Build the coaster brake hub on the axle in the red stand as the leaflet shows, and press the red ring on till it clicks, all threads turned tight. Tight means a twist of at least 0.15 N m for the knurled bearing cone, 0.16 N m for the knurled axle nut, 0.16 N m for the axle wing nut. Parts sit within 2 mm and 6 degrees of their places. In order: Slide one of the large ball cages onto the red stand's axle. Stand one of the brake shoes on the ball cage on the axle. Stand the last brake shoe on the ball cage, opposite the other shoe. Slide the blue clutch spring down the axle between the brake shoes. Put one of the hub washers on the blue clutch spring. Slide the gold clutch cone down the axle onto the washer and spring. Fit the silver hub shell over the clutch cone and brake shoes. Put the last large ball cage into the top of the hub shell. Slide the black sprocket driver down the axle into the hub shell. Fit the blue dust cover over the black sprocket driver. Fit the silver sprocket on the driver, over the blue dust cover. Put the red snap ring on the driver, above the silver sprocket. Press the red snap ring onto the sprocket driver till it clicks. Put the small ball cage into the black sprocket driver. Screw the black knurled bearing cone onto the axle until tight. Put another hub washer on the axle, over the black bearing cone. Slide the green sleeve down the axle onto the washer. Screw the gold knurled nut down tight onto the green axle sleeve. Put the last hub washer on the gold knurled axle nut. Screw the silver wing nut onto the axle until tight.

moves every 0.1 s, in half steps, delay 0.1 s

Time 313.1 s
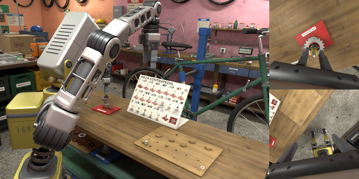C518 R514546468500600500521500402110e475522416 L449635630500600500473500596032e407582571

hold
hold
L500500500500500500468
hold
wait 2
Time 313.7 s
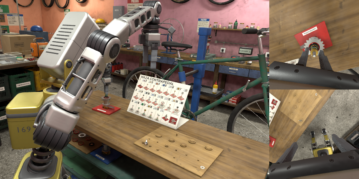C518 R514546468500600500521500402110e475522416 L449635630500600500467500594032e407582571

hold
hold
L499500498500508500500
L499500498500544500500
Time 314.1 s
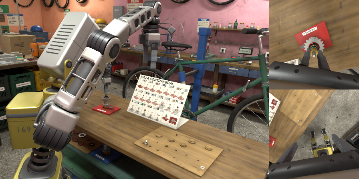C518 R514546468500600500521500402110e475522416 L449635630500600501468500595023e407582571

L499500498498584501500
L501500497498602501500
L501500497500606500500
L501500497500606500500
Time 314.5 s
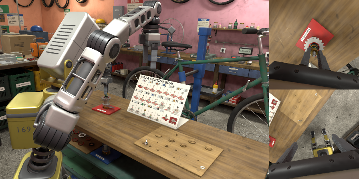C518 R514546468500600500521500402110e475522416 L449635630500600500527500596023e407582571

L499500498500606500500
L501500497500606500500
L501500497500606500500
L501500497500606500500
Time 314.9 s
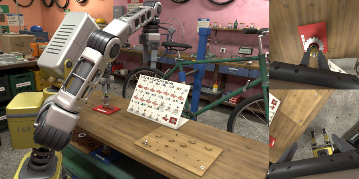C518 R514546468500600500521500402110e475522416 L449635630500600500588500548023e406582571

L501500497500606500500
L499500498500606500500
L499500498500606500500
L499500498500606500500
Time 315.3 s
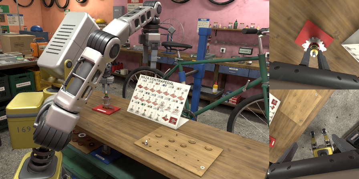C518 R514546468500600500521500402110e475522416 L449635630501600500596500471023e406582571

L499500498501606502500
L499500498501606502500
L499500498499606503500
L499500498499606503500
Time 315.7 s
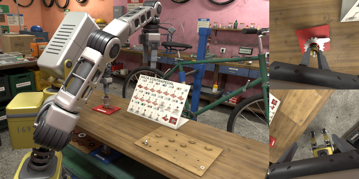C518 R514546468500600500521500402110e475522416 L449635630501600500546500411023e406582571

L499500498500606500500
L499500498500606500500
L499500498500606500500
L499500498500606500500
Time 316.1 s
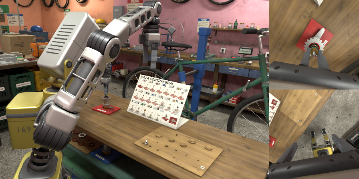C518 R514546468500600500521500402110e475522416 L449635630500600500460500408023e407583571

L499500498500606500500
L499500498500606500500
L499500498500606500500
L499500498500606500500
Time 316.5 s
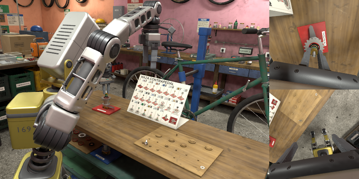C518 R514546468500600500521500402110e475522416 L449635630500600500411500455023e407583571

L499500498500604500500
L499500498500590500500
L499500498500570500500
L499500498500548500500
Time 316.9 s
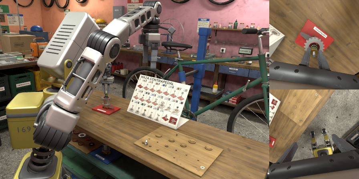C518 R514546468500600500521500402110e475522416 L449635630500600500403500524023e407583571

L499500498500530500500
L499500498500516500500
hold
hold
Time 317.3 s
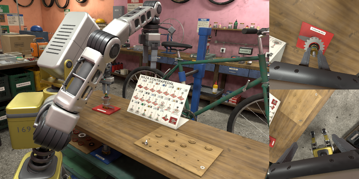C518 R514546468500600500521500402110e475522416 L449635630500600500410500544023e407582571

L499500498500498500510
L499500498500498500509
hold
hold
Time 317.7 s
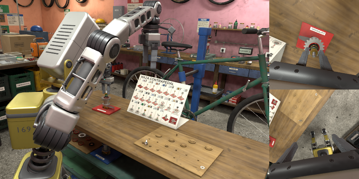C518 R514546468500600500521500402110e475522416 L449635630500600500410500543032e406582571

L501500502500492500500
L500500500500456500500
L502500499500416500500
L500500500500398500500
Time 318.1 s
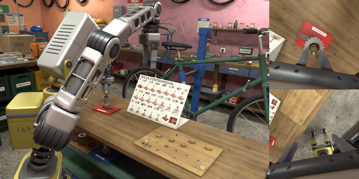C518 R514546468500600500521500402110e475522416 L449635630500600500402500522032e406582571

L500500500500394500500
L500500500500394500500
L500500500500394500500
L500500500500394500500
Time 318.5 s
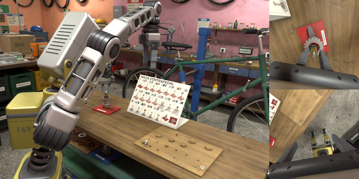C518 R514546468500600500521500402110e475522416 L449635630500600500416500446032e407582571

L500500500500394500500
L500500500500394500500
L500500500500394500500
L500500500500394500500
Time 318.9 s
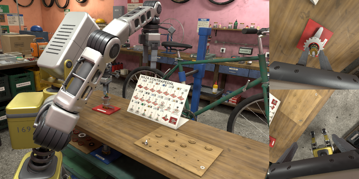C518 R514546468500600500521500402110e475522416 L449635630500600500490500401032e407583571

L500500500502394499500
L500500500502394499500
L500500500500394500500
L501500502500394500500
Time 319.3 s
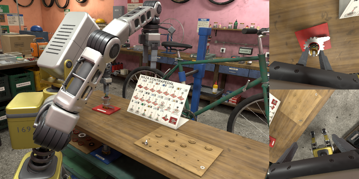C518 R514546468500600500521500402110e475522416 L449635630500600500556500417032e406582571

L500500500500394500500
L500500500500394500500
L500500500500394500500
L500500500499394498500
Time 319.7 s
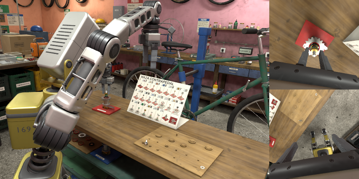C518 R514546468500600500521500402110e475522416 L449635630500600500598500482032e407582571

L500500500500394500500
L500500500500394500500
L500500500500396500500
L498500501500394500500
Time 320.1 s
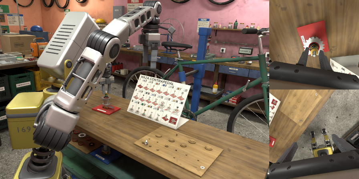C518 R514546468500600500521500402110e475522416 L449635630500600500582500557032e407583571

L500500500500394500500
L500500500500394500500
L500500500500398500500
L500500500500412500500
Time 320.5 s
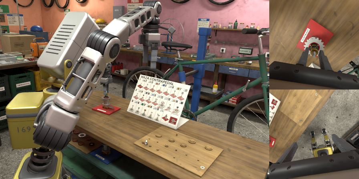C518 R514546468500600500521500402110e475522416 L449635630500600500508500600032e407582571

L499500498500428500500
L501500497500450500500
L500500500500470500500
L500500500500486500500
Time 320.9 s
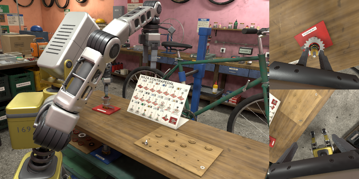C518 R514546468500600500521500402110e475522416 L449635630500600501470499595032e406582571

hold
L500500500
L500500500500500500468
hold
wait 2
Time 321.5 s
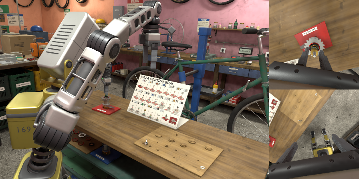C518 R514546468500600500521500402110e475522416 L449635630500600500466500594032e406582571

hold
hold
L502500499497508499500
L502500499497546499500
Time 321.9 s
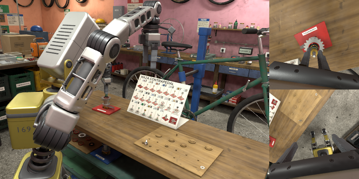C518 R514546468500600500521500402110e475522416 L449635630500600501467499594023e406582571

L502500499500586500500
L502500499500606500500
L501500497500608500500
L501500497500608500500
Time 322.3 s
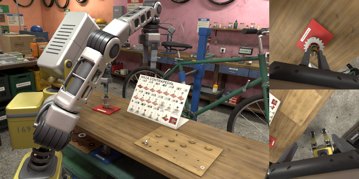C518 R514546468500600500521500402110e475522416 L449635630500600500528500596023e407583571

L501500497500610500500
L501500497500610500500
L501500497500610500500
L501500497500610500500
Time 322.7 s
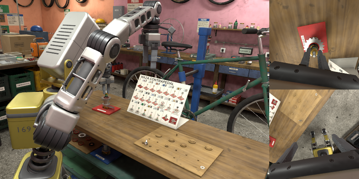C518 R514546468500600500521500402110e475522416 L449635630500600501593500536023e407582571

L501500497498608501500
L501500497498608501500
L499500496498610501500
L498500497500610500500
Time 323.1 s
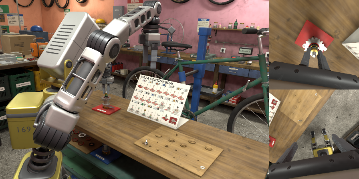C518 R514546468500600500521500402110e475522416 L449635630500600500590500457023e407583571

L498500497500610500500
L498500497498610501500
L499500498499608503500
L499500498501608502500
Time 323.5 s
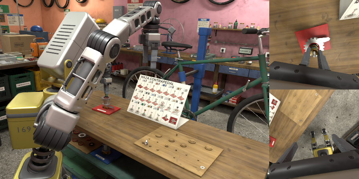C518 R514546468500600500521500402110e475522416 L449635630501600500540500409023e407582571

L499500498500610500500
L499500498500610500500
L499500498500610500500
L499500498500610500500
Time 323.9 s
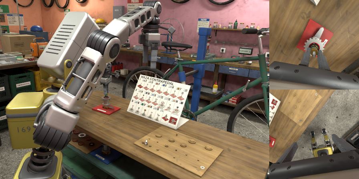C518 R514546468500600500521500402110e475522416 L449635630501600500462500408023e407582571

L499500498501608502500
L499502498501610502500
L499502498498608501500
L499500498498594501500
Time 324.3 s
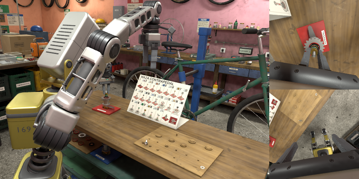C518 R514546468500600500521500402110e475522416 L449635630500600501407501463024e406582571

L499500498500574500500
L498500501500552500500
L500500500500532500500
L500500500500516500500
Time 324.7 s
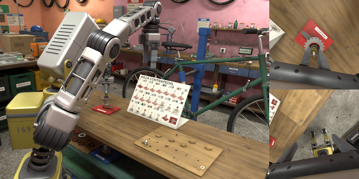C518 R514546468500600500521500402110e475522416 L449635630500600500401500512022e407582571

hold
hold
L500500500500502500514
hold
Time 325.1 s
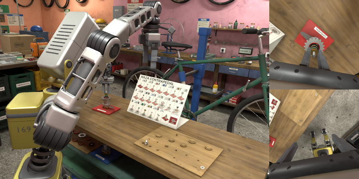C518 R514546468500600500521500402110e475522416 L449635630500600500401500514022e407582571

hold
hold
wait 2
L500480500
L502460496500498500496
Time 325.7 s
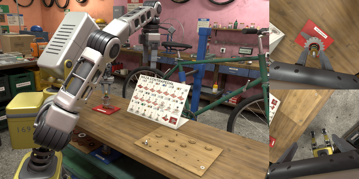C518 R514546468500600500521500402110e475522416 L449635630500600500401500515036e407582571

L519452482500486500500
L540458466500472500500
L557490452500460500500
L565524442500454500500
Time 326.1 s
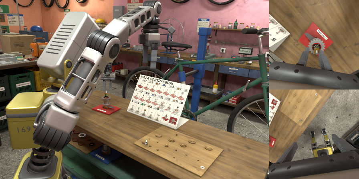C518 R514546468500600500521500402110e475522416 L453626626501600500400501504032e407583572

L570540439498450501500
L570542439498450501500e518526502
L573540439500450500500
L570540439500450500500
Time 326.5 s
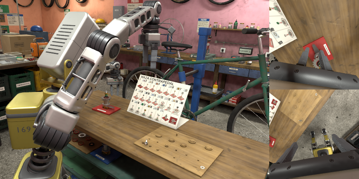C518 R514546468500600500521500402110e475522416 L468633613500600500405500469032e410586572

L570542439499450498500
L568540440499448498500
L570540439500448500500
L570540439500450500500
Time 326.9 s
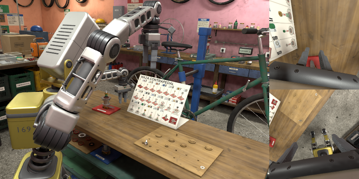C518 R514546468500600500521500402110e475522416 L485643598500600500427500432032e421597571

L568538443500452500500
L559536448500456500500
L547528459502466499500
L532518472502476499500
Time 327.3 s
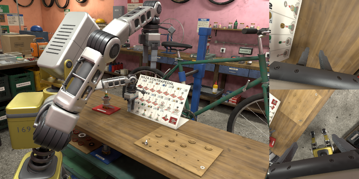C518 R514546468500600500521500402110e475522416 L498650587500600500451500413032e429604568

L516508487499488498500
L505502497
hold
hold
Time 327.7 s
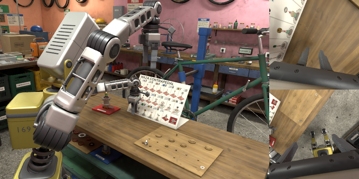C518 R514546468500600500521500402110e475522416 L502652584500600500461500408032e433606567

hold
B500500495
B500500485
B500500474
L502500499 B500500465
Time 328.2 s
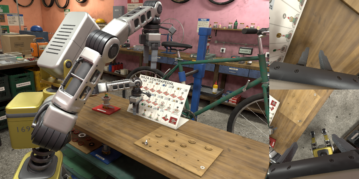C518 R515546466500600500518500402110e474522415 L506652581500600500458500409032e435606566

L502500499 B500500456
R500500497 L502500499 B500500447
B500500439
L501500499 B500500433
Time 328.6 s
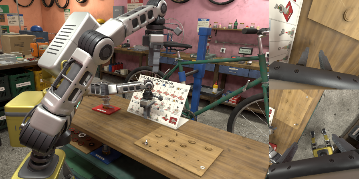C518 R517546451500600500504500400110e470522407 L526652567500600500445500416032e451606563

B500500428
B500500424
B500500421
B500500420
